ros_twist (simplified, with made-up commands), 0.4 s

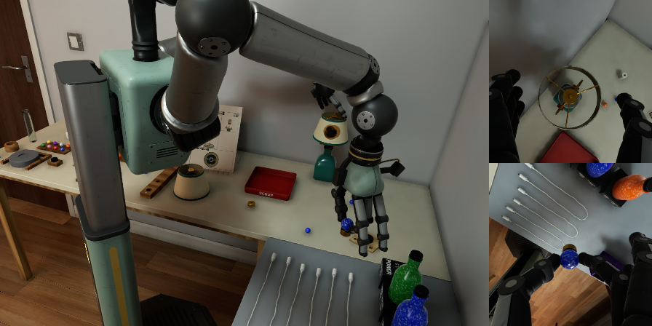R 292 -540 375, -1 0 -100, -15 -99 0, 20, tips 0 -21 144, 23 80 145, 0 17 146, -23 79 145. L 838 82 328, 56 -12 -82, -22 -98 0, 124, tips 0 71 145, 23 -71 147, 0 -71 147, -23 -71 147. Base. Camera -209 -929 826, 46 74 -48, 86 -50 5

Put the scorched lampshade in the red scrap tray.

right_twist: {linear: {x: 0.000, y: 0.000, z: 0.000}, angular: {x: 0.00, y: 0.00, z: 0.00}}
right_gripper: {position: 0.006}
right_thumb: {thumb_x: 0.000, thumb_y: 0.000, thumb_z: 0.000}
right_index: {index_x: 0.000, index_y: 0.000, index_z: 0.000}
right_middle: {middle_x: 0.000, middle_y: 0.000, middle_z: 0.000}
right_ring: {ring_x: 0.000, ring_y: 0.000, ring_z: 0.000}
left_twist: {linear: {x: 0.005, y: -0.003, z: -0.100}, angular: {x: 0.00, y: 0.00, z: 0.00}}
left_gripper: {position: 0.118}
left_thumb: {thumb_x: 0.000, thumb_y: -0.004, thumb_z: 0.001}
left_index: {index_x: 0.000, index_y: 0.003, index_z: 0.001}
left_middle: {middle_x: 0.000, middle_y: 0.003, middle_z: 0.001}
left_ring: {ring_x: 0.000, ring_y: 0.003, ring_z: 0.001}
cmd_vel: {linear: {x: 0.000, y: 0.000}, angular: {z: 0.000}}
